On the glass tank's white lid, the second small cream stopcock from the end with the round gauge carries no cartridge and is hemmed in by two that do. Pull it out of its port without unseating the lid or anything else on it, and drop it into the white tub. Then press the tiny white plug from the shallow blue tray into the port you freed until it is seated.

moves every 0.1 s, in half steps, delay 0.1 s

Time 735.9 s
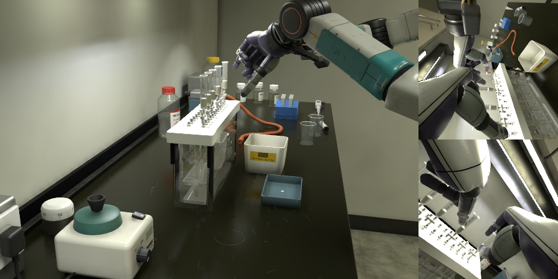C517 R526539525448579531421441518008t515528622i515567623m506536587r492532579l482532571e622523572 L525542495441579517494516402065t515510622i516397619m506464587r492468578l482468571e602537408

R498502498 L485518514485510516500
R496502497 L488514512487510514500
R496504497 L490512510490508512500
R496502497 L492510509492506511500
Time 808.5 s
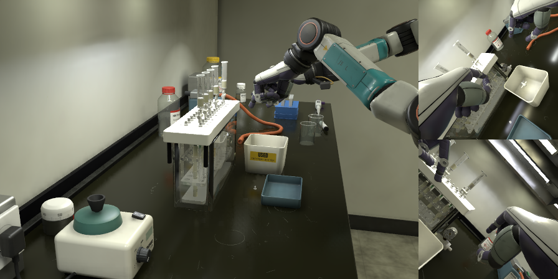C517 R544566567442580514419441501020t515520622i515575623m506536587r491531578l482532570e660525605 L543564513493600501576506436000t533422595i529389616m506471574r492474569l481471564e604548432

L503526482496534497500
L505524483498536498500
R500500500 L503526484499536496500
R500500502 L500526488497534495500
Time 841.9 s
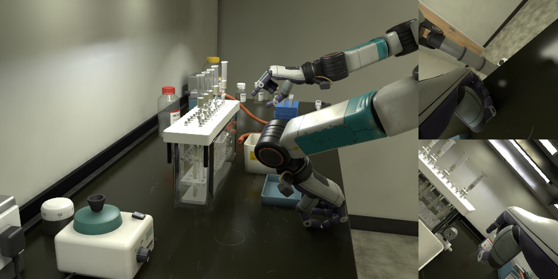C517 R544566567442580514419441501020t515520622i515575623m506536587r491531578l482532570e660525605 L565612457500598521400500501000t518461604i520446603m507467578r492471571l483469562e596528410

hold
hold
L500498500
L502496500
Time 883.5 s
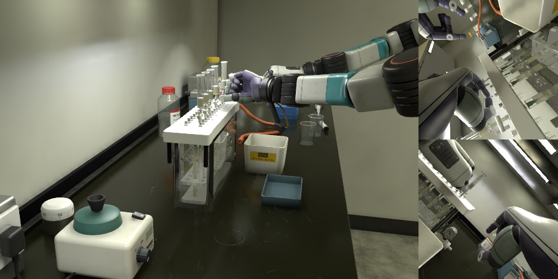C517 R545566568442580514419441501020t515520622i515575623m506536587r491531578l482532570e660524605 L511558529401514507493501400000t518461604i520447603m507467573r492471566l483469559e592530431

hold
L500500500501500504500
L500500500505500507500
L502502500506500509500
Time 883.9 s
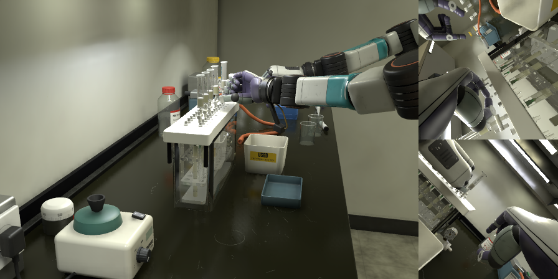C517 R544566567442580514419441501020t515520622i515575623m506536587r491531578l482532570e660524605 L510558529401512507493502400000t518461604i520447603m507467573r492471566l483469559e593531431

L502502500504500509500
L502504500504498509500
L500502498504498509500
hold
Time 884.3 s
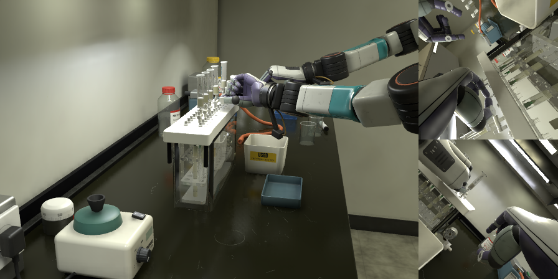C517 R544566567442580514419441501020t515520622i515575623m506536587r491531578l482532570e660524605 L511558529400506507493506400000t518461604i520447603m507467573r492471566l483469559e596537432

L502500500502500502500
L502498500
hold
hold
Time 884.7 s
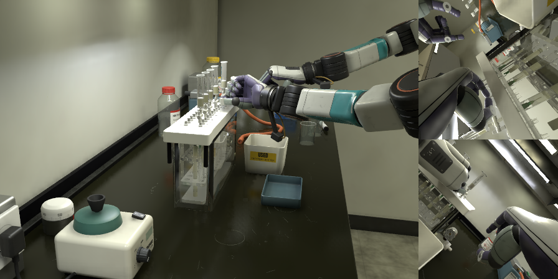C517 R544566567442580514419441501020t515520622i515575623m506536587r491531578l482532570e660524605 L510558529400504507493507400000t518461604i520447603m507467573r492471566l483469559e597539433

hold
L502496498
hold
hold
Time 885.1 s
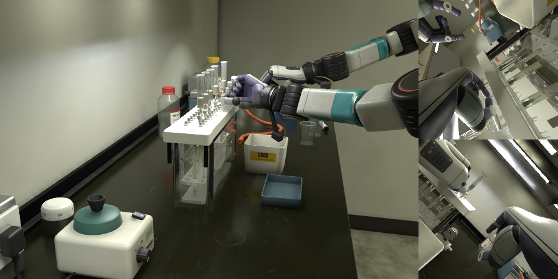C517 R545566567442580514419441501020t515520622i515575623m506536587r491531578l482532570e660524605 L511558528400504507494507400000t518461604i520447603m507467573r492471566l483469559e598539432

hold
hold
L502500502
L502502502
hold
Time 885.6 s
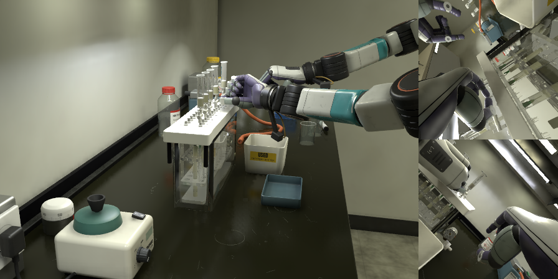C517 R544566567442580514419441501020t515520622i515575623m506536587r491531578l482532570e660524605 L511558529400504507493507400000t518461604i520447603m507467573r492471566l483469559e597539432

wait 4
L500500500
hold
hold
hold
L502500498
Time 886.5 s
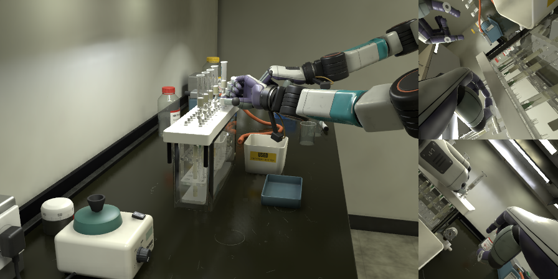C517 R544566567442580514419441501020t515520622i515575623m506536587r491531578l482532570e660524605 L511559529400504507493507400000t518461604i520447603m507467573r492471566l483469559e598539433

hold
hold
hold
R502498500
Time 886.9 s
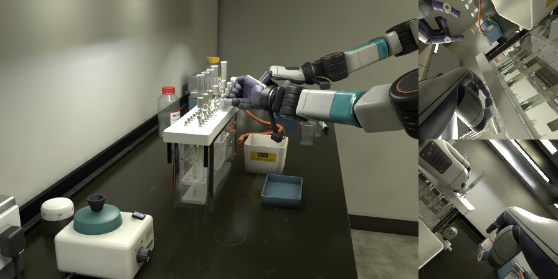C517 R545566567442580514419441501020t515520622i515575623m506536587r491531578l482532570e660524605 L511559529400504507493507400000t518461604i520447603m507467573r492471566l483469559e598539433

L500500500
R498500498 L498500498
R498498498
L500498498t501494496i500503498m500500499r500500498
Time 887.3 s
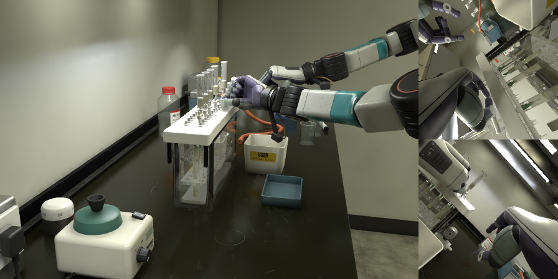C517 R544566567442580514419441501020t515520622i515575623m506536587r491531578l482532570e660524605 L511559529400504507494507400000t518461604i520447603m507467573r492471566l483469559e598539433

hold
R502500500
R504500501 L502500502
hold
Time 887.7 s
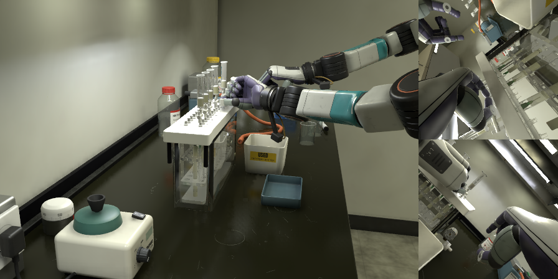C517 R544566567442580514419441501020t515520622i515575623m506536587r491531578l482532570e660524605 L511559529400504507494507400000t518461604i520446603m507467573r492471566l483469559e598539433

hold
R500498500
hold
hold
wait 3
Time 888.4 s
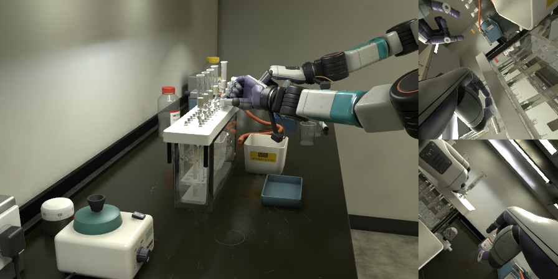C517 R544565567442580514419441501020t515520622i515575623m506536587r491531578l482532570e660524605 L511559529400504507493507400000t518461604i520446603m507467573r492471566l483469559e598539433

hold
hold
L500498498
L500500502
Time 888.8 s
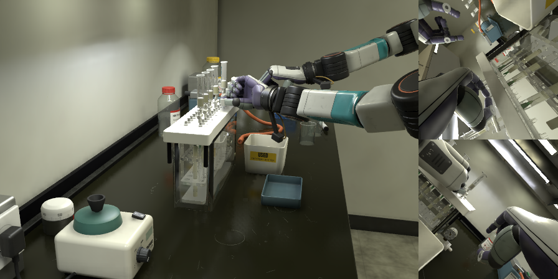C517 R545565567442580514419441501020t515520622i515575623m506536587r491531578l482532570e660524605 L511559529400504507494507400000t518461604i520446603m507467573r492471566l483469559e598539433

hold
hold
hold
hold
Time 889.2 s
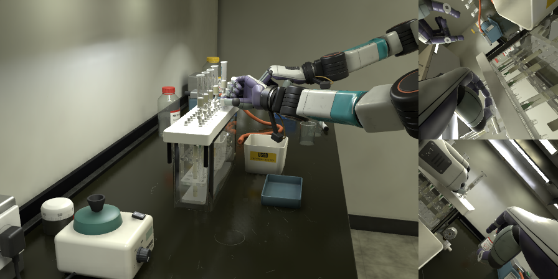C517 R544565567442580514419441501020t515520622i515575623m506536587r491531578l482532570e660524605 L511559529400504507493507400000t518461604i520446603m507467573r492471566l483469559e598539433

hold
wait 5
L501498496
hold
R500500498
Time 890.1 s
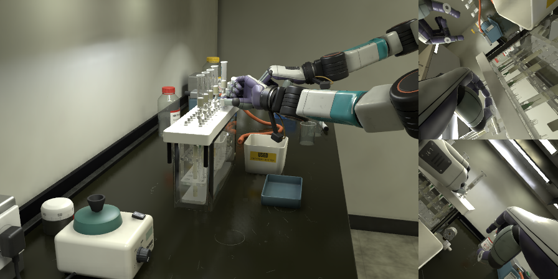C517 R544565567442580514419441501020t515520622i515575623m506536587r491531578l482532570e660524605 L511559529400504507493507400000t518461604i520446603m507467573r492471566l483469559e598539433

hold
hold
hold
L502498498
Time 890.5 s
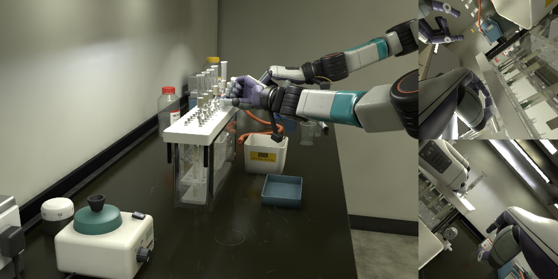C517 R544566567442580514419441501020t515520622i515575623m506536587r491531578l482532570e660524605 L510559529400504507493507400000t518461604i520446603m507467573r492471566l483469559e598539432

L504498499
hold
L498502498
hold
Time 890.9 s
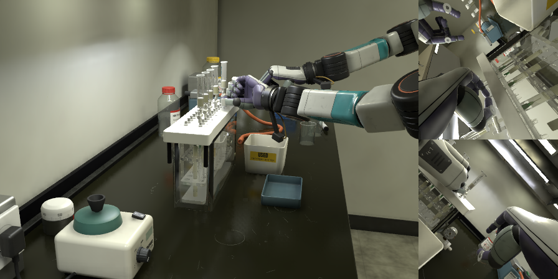C517 R545566567442580514419441501020t515520622i515575623m506536587r491531578l482532570e660525605 L511559529400504507493507400000t518461604i520446603m507467573r492471566l483469559e598539432

hold
hold
hold
R504498501
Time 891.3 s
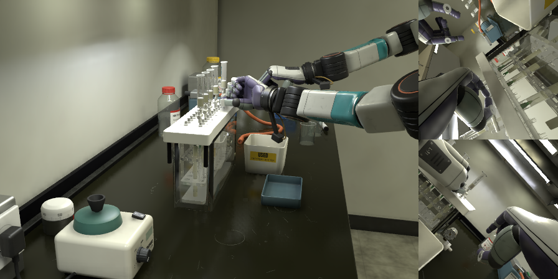C517 R544566567442580514419441501020t515520622i515575623m506536587r491531578l482532570e660525605 L511559529400504507494507400000t518460604i519446603m507467573r492471566l483469559e598539432

hold
L502498502
R500500500
L500500502
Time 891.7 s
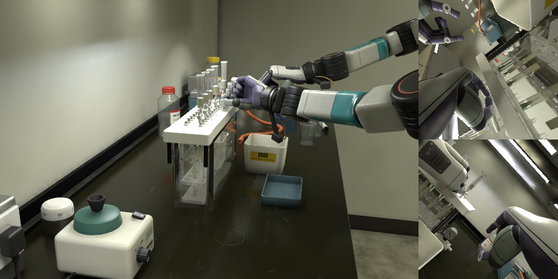C517 R545565567442580514419441501020t515520622i515575623m506536587r491531578l482532570e660524605 L511559529400504507493507400000t518460604i519446603m507467573r492471566l483469559e598539432

hold
hold
L502498500
hold
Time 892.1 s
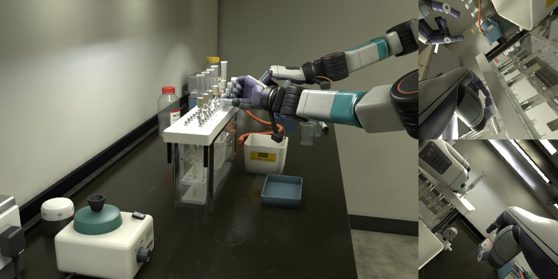C517 R544566567442580514419441501020t515520622i515575623m506536587r491531578l482532570e660525605 L511559529400504507493507400000t518460604i519446603m507467573r492471566l483469559e598540433

L500498498t501497498i501503499m500500501r499500499l501500501
Lm500500502r499500501l501500502
Lt500497498m500500503l501500503
Li500503498r500500501
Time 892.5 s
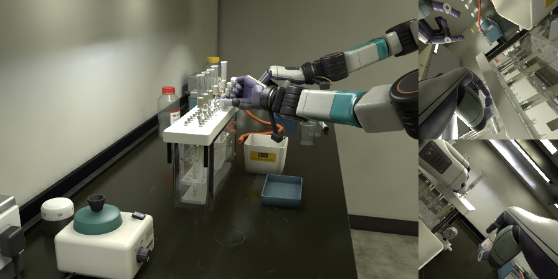C517 R544566567442580514419441501020t515520622i515575623m506536587r491531578l482532570e660525605 L511559529400504507494507400000t518460604i520446604m507467574r492471566l483469559e598539432

L500500500
L500502502i500503498m500500501l501499502
hold
Lt500497499i501503498m500500499r500500498l501500500
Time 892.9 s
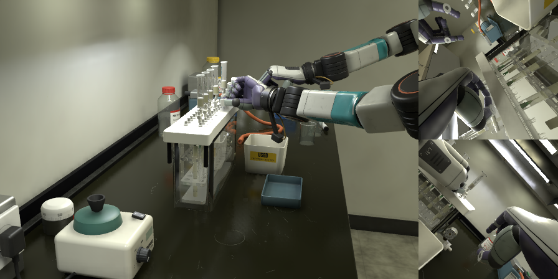C517 R544566567442580514419441501020t515520622i515575623m506536587r491531578l482532570e660524605 L511559529400504507493507400000t518459603i520447603m507467576r492471568l483469561e598540433

Li501503498m500500498r500500497
Ll501500499
Lm500500498r499500497
Lt500499500i500502499m499500500r499500499l501500501
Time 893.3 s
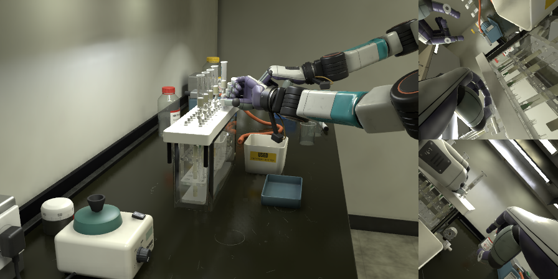C517 R544566567442580514419441501020t515520622i515575623m506536587r491531578l482532570e660524605 L511559529400504507493507400000t518459603i520448602m507467574r492471567l483469560e598540433

Lm500500502r499500500l501500502
Lm500500503r500500501l501500503
Lm500500503r500500501
Ll500499503
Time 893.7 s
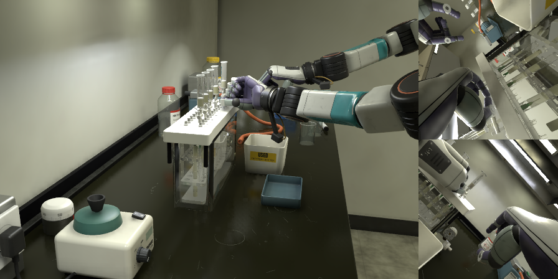C517 R544566568442580515419441501020t515520622i515575623m506536587r491531578l482532570e660524605 L511559529400504507493507400000t518459603i520448603m507467575r492471568l483470561e598540433

Lm500500502r500499500
hold
Ll501500501
Ll501500501
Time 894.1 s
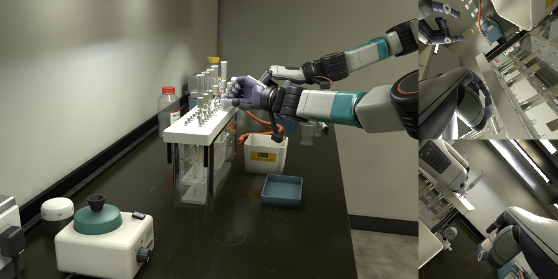C517 R544566567442580514419441501020t515520622i515575623m506536587r491531578l482532570e660524605 L511559529400504507493507400000t518459603i520448603m507467578r492470570l482469563e598540433

Lr499500500
L503498496
hold
hold
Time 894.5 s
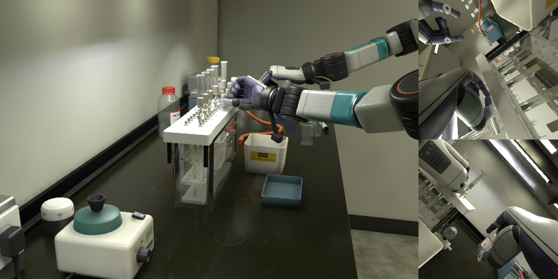C517 R545566568442580515419441501020t515520622i515575623m506536587r491531578l482532570e660525605 L511559529400504507493507400000t518459603i520448603m507467578r492470570l482469563e598540433

L498500498m500499500
hold
hold
hold
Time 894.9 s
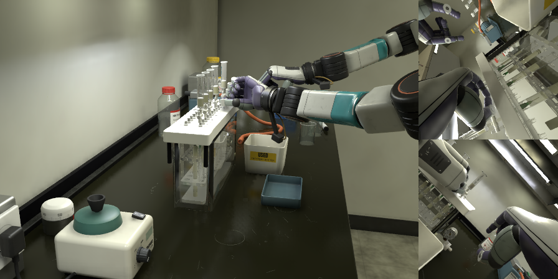C517 R544566567442580514419441501020t515520622i515575623m506536587r491531578l482532570e660525605 L511559529400504507494507400000t518459603i520448603m507466578r492470571l482469563e598540432

hold
hold
hold
Ri500502500
Rt515507501i500509499m500502503r500500501
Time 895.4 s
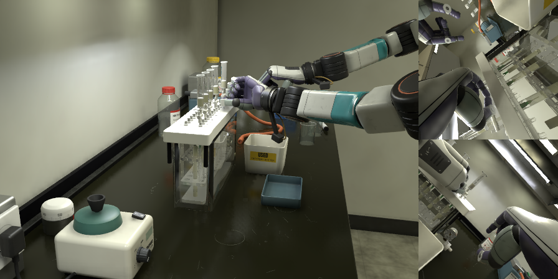C517 R544566567442580514419441501020t515520622i515575623m506536587r491531578l482532570e660525605 L511559528400504507494507400000t518459603i520448603m507466578r492470571l482469563e598540432

Rt539525495i500534492m498521526r499506515l500501502
Rt550546480i505552480m497572535r494546539l492519526
Rt536560463i507550473m497598513r492585530l480557530
Rt502562456i508529479m501587484r493594500l479576512
